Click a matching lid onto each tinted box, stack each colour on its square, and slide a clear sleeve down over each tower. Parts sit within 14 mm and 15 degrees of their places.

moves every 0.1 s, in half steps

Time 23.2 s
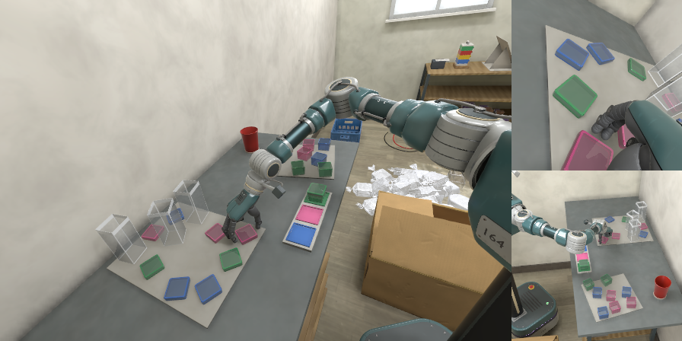C534 R473640372502600498411501453065t515507624i523587625m506587625r490540566l479539560e558563428

Rt500506500i500495500
Rt500506500i500495500m500495500
Rt500505500i500495500m500495500
Rt500504500i500495500
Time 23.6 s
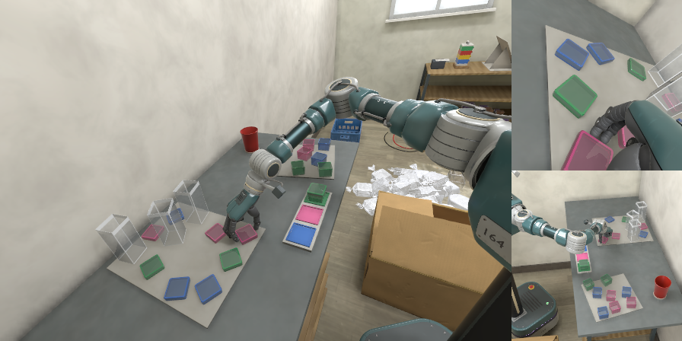C534 R473640372502600498411501453054t515513624i523581625m506582625r490540566l479539560e558563428

Rt500499500i501500500m500499500
Rt501516498i500493499m500494499r500500499l500500499
Rt502533493i499485498m500486497r500500497l500500497
Rt504545485i498478496m500479494l501500497
R503498500500502500500t504543486i498478496r500500497
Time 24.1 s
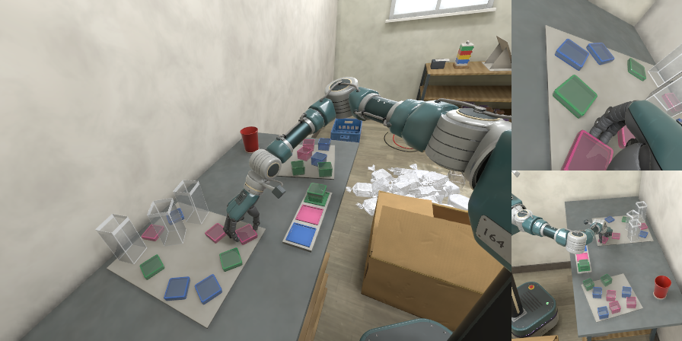C534 R473640372502600498411501454049t515516624i524580625m507581625r490540563l479539557e558563428

R510490520499506498500t504544485i498475495m499476493r500500497l501501497
R518482546499512498500
R533480580499518498500t504541484i498476495m499478494r500500497
R540474601499524498500t505543483i497479495r500500497l500500498
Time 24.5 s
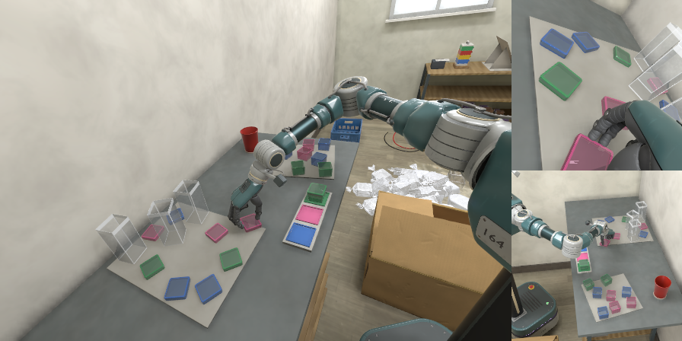C534 R477636384503600496407502463041t514519624i524575625m507576624r490540560l479540554e566564431

R544474613498528497500
R545476618499530496500m499481494r500501497l500500498
R544480621499530496500i498479495m499480494l500501498e583522507
R544482621499530498500e578528503
